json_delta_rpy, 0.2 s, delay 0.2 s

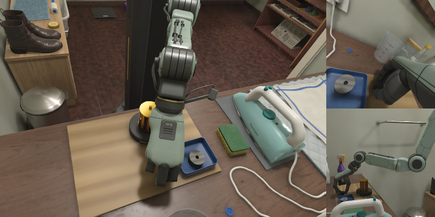R 567 -350 41, 0 0 -100, 81 -58 0, 24, tips 20 35 148, 31 78 150, 8 78 149, -13 49 76. Camera 727 -541 532, -50 44 -74, 51 85 15

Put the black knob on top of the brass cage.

{"arm": {"position": {"x": -2.7, "y": 0.3, "z": 37.6}, "rotation": {"roll": -3.7, "pitch": -4.2, "yaw": 2.3}, "grip": 0.08, "thumb": {"thumb_x": 0.2, "thumb_y": 3.6, "thumb_z": -0.3}, "ring": {"ring_x": 0.0, "ring_y": 1.0, "ring_z": -2.8}}}
